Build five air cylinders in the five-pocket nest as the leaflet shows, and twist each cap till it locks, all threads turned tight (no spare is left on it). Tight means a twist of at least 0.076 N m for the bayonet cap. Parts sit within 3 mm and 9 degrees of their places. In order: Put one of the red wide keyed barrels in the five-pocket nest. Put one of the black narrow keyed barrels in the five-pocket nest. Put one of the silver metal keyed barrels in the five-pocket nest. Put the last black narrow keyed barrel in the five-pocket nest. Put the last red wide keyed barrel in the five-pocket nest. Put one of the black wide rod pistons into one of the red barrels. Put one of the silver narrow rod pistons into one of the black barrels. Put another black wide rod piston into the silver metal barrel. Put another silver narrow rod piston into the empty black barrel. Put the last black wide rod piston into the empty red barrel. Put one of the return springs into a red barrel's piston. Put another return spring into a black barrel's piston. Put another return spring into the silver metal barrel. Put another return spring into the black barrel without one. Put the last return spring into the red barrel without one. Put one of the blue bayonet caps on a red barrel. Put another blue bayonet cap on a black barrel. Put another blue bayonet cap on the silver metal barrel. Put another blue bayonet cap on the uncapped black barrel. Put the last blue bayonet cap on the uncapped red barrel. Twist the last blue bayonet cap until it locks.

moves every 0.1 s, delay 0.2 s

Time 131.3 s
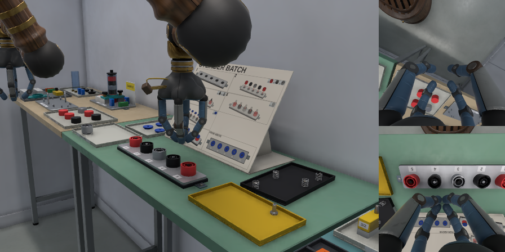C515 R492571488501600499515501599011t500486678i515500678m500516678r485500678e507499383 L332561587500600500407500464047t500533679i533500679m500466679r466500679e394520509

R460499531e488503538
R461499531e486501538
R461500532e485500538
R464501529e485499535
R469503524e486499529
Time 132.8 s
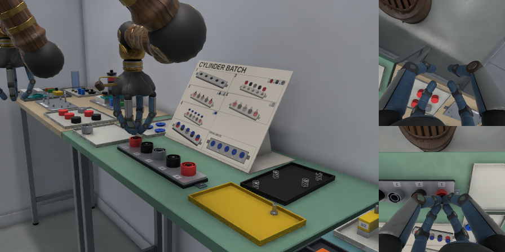C515 R457574518501600500515500599011t500486678i515500678m500516678r485500678e493501420 L332561587500600500407500464047t500533679i533500679m500466679r466500679e394520509

R500505498
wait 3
Rt500506497i491500495m500491495r510501495
Rt500502499i497500498m500497498r503500498
R500499499t500499500i501500500m500501500r499500500
Rt500499500i501500500m500501500r499500500
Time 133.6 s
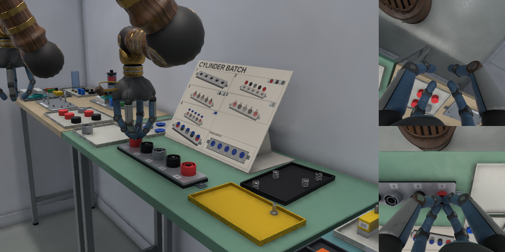C515 R457578517501600500515500599011t500486678i515500678m500516678r485500678e492502419 L332561587500600500407500464047t500533679i533500679m500466679r466500679e394520509

Rt500498500i501500500m500502500r498500500
Rt500497500i502500500m500502500r498500500
Rt500497500i503500500m500503500r497500500
Rt500497500m500502500r497500500
R500498498t500497500i502500500m500500499
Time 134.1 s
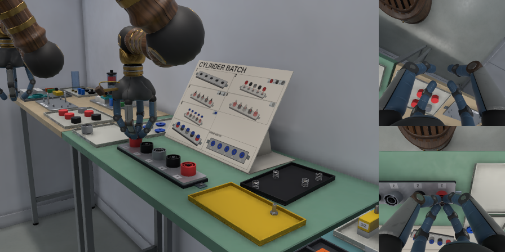C515 R457577517501600500515500599015t500484678i517500678m500519678r482500678e492502419 L332561587500600500407500464047t500533679i533500679m500466679r466500679e394520509

R500493498m500499500r499500500
R502488497
R512491488t500499501i501500501m500501501
R524497477500499500500i502500501r499500501e514499476
R533500469e517499468
